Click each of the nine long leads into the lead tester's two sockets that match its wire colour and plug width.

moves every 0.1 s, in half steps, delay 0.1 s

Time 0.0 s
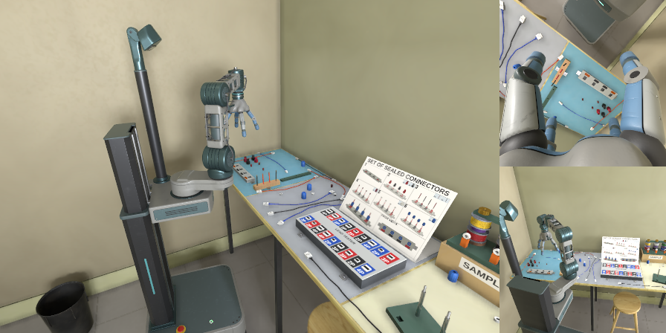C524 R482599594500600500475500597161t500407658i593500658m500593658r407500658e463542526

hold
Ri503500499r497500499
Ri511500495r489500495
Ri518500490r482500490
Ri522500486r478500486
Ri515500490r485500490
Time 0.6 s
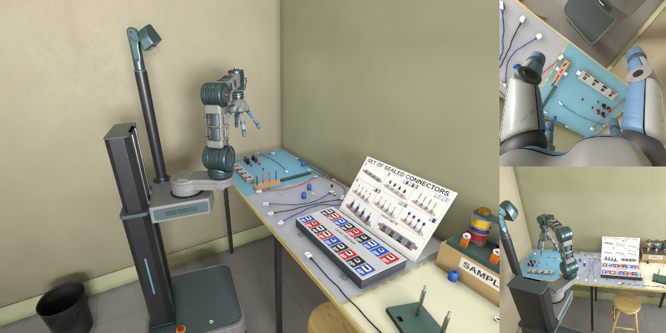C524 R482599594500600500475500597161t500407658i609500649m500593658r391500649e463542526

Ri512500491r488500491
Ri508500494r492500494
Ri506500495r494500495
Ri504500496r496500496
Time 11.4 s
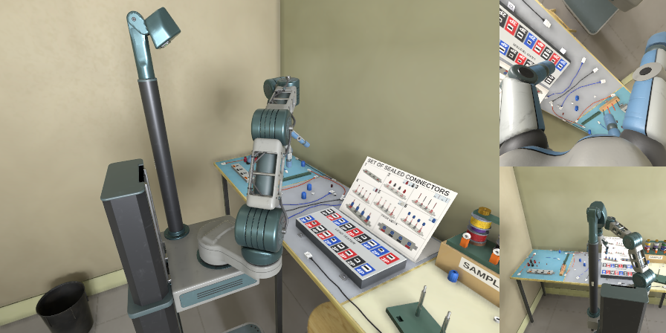C524 R524599494505599511464492593126t500429658i624500638m500573658r376500638e511552423

R501504496512500496500t500511500m500489500
R502504494512500496500t500511500m500489500
R503504497510502497500t500512500m500489500e493522497
R503504497510500497500t500512500m500489500
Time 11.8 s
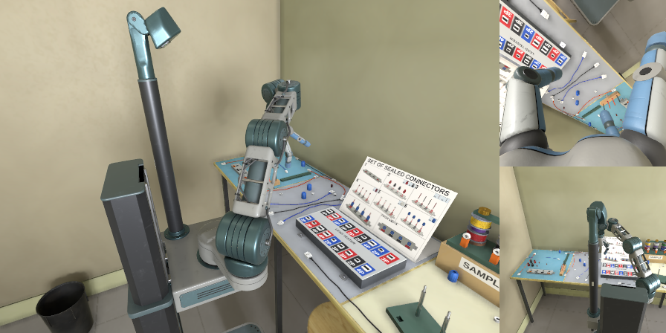C524 R524600494509598519464486592098t500443658i624500638m500560658r376500638e508558422

R505504498510500495500t500512500m500488500
R501502496510500495500t500512500m500488500
R501502496510500495500t500513500m500488500e495524502
R504504500510500497500t500513500m500487500
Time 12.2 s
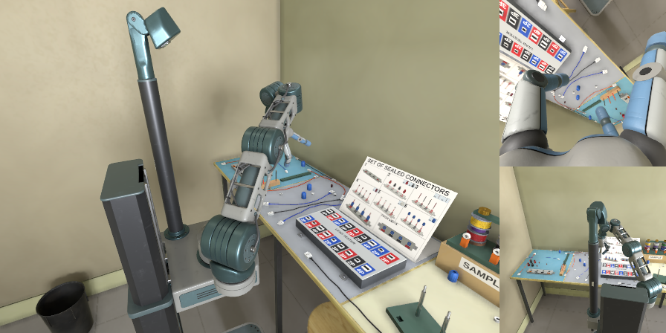C524 R525600493512596526463480591069t500459658i624500638m500547658r376500638e506563421

R506504500508500497500t500513500m500487500
R508508495507500498500t500513500m500487500
R527526487502500505500t500513500m500487500
R548544480494498515500t500506499m500487499e532508484
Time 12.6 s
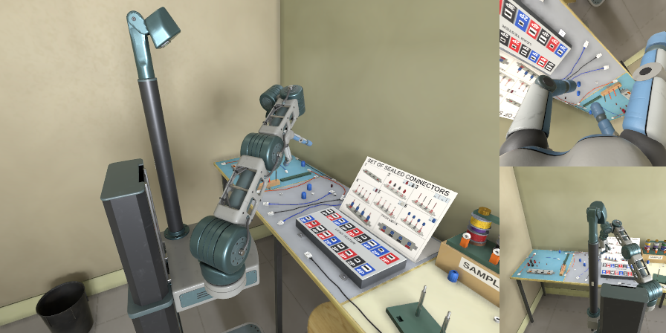C524 R528603492513594531463476590037t500476658i624500638m500531658r376500638e506568421

R572560474483496521500m500493499e552488481
R583568472475494520500t500509496i499500501m500487495r501500501e572478495
R590574470470494516500t500503500i500500499m500495500r500500499e584490515
R592578471469496509500t500501501
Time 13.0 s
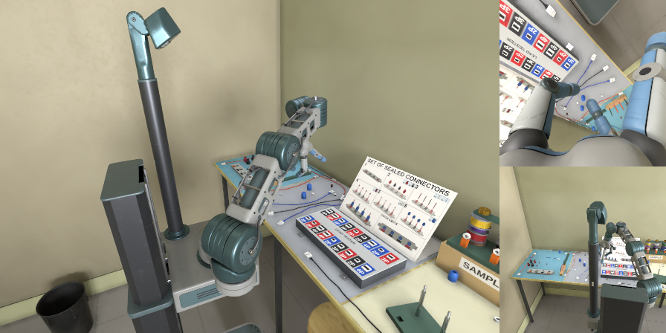C524 R544617486498599515463485592017t500483655i623500639m500519655r377500639e520565420

R591578468471498504500t500505498i498500501m500491496r502500501
R590578466477498500500t500516491i496500503m500476486r504500503
R590578466485498499500t500498501i500500501m500502501r500500501
R591580464494498500500i500500501r500500501
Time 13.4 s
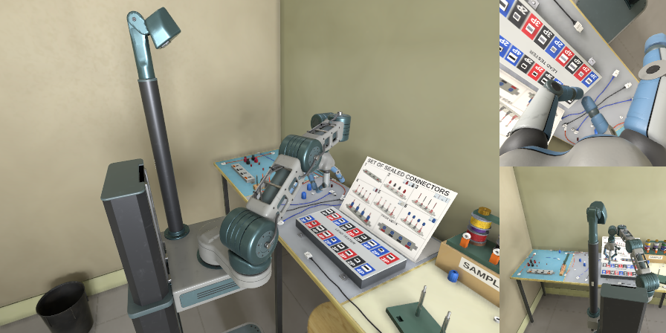C524 R563634479495600498461499592000t500490652i621500640m500507651r379500640e535574425

R591580462497498501500i502500498r498500498
R591578464r498500498
R585572468500500500500
R573564472500500500500i501500499r499500499
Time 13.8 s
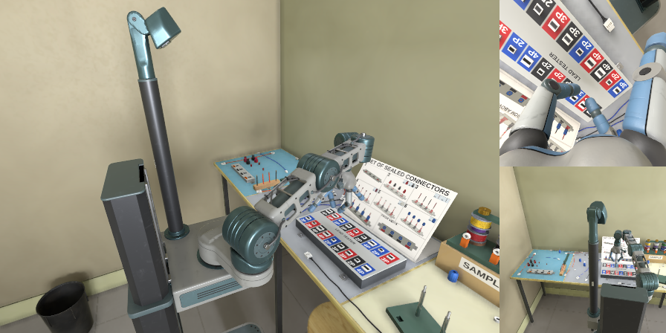C524 R581650471492600497460500592019t500481657i623500639m500519657r376500638e547589424

R560552478500500500500
R548540482
R533526487
R518516492501498498500
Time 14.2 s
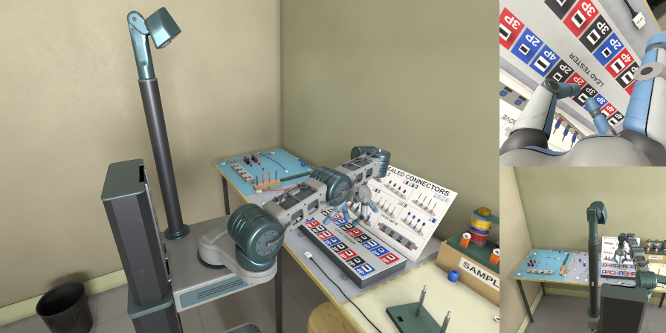C524 R592659467492600497460500592020t500481657i624500638m500519657r376500638e554598423

R508508497
hold
hold
hold
hold
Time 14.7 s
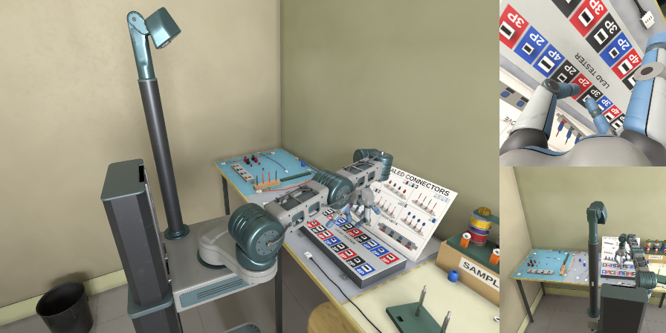C524 R593660466492600497459500591020t500481657i624500638m500519657r376500638e554599423

R507502505
R514504508
R518506509
R516506508
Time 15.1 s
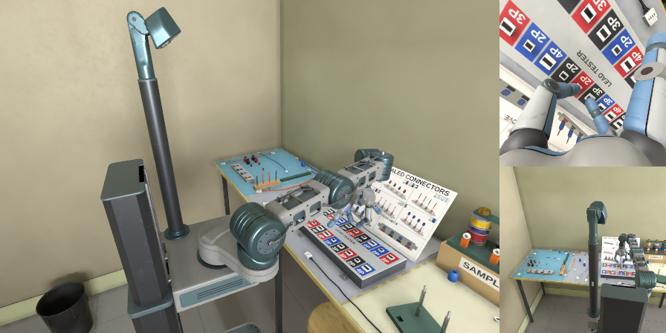C524 R595661468492600497459500591020t500481657i624500638m500519657r376500638e556600424

R516502508
R516498508
R516496508
R520498510
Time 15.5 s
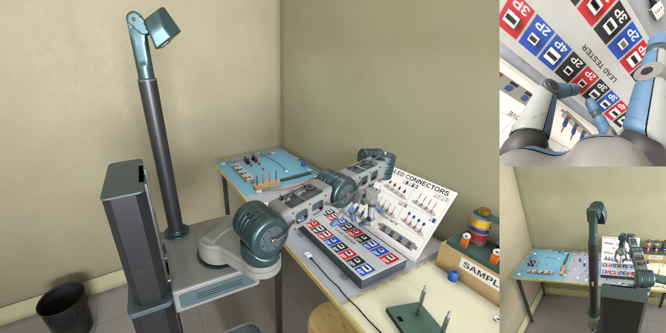C524 R598660469493600497459500591020t500481657i624500638m500519657r381500643e558600426

R522500510r496500496
R522502510r490500491
R519504507
R517506506r485500488
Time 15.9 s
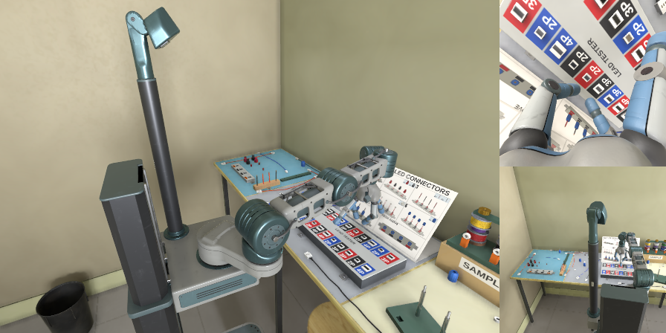C524 R601659470495600498459500591020t500481657i624500638m500519657r391500649e560599427

Rr482500486
R507506503r480500484
R500502500r480500483
R496494499r481500483
